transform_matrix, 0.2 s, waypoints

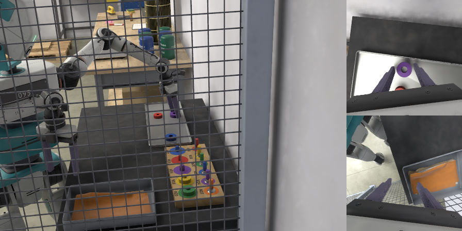R 420 -25 989, 0 0 -100, 88 47 0, 90. L 145 750 872, 7 19 -98, 93 -36 0, 67. Base. Camera 1691 -634 1756, -69 61 -40, 68 73 -5
right matrix: -0.472 0.882 -0.002 0.420 0.882 0.472 0.004 -0.025 0.004 0.000 -1.000 0.989; gripper: 0.090
left matrix: 0.353 0.933 0.073 0.145 0.913 -0.361 0.191 0.750 0.204 -0.001 -0.979 0.872; gripper: 0.067
base: 0.000 0.000 0.000

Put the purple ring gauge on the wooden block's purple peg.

left matrix: 0.354 0.933 0.072 0.145 0.913 -0.361 0.192 0.750 0.205 -0.002 -0.979 0.870
